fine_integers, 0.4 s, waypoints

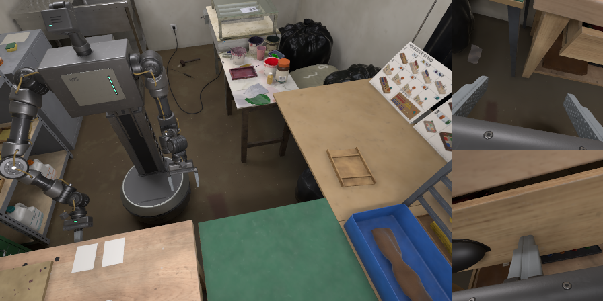R 641 -215 760, 93 -3 -36, -3 -100 0, 0. L 510 307 871, 57 -2 -82, -3 -100 0, 110. Base. Camera 1145 410 1864, -63 10 -77, 21 98 -4
64119,-21459,76034,25770,-326,17620,0,51019,30719,87113,29877,-474,9294,10986,0,0,0

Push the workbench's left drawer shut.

67959,-21646,76036,24787,-397,18916,0,51111,30746,87055,29880,-475,9280,10986,1,-1,5
